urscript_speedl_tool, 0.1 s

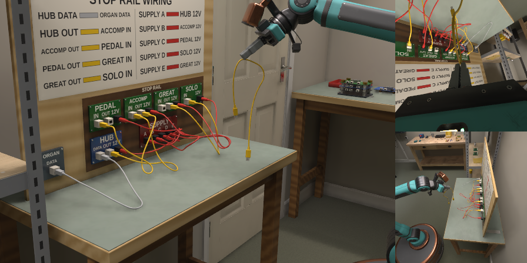R 145 146 1399, -76 64 -11, 15 0 -99, 2. Base. Camera 1374, 0 27 96, 100 -1 0

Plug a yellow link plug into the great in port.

speedl(in_tool([0.000, 0.007, -0.005, 0.00, 0.00, 0.00]), a=5)
rq_move(255)
set_base([0.091, 0.100, -0.11])
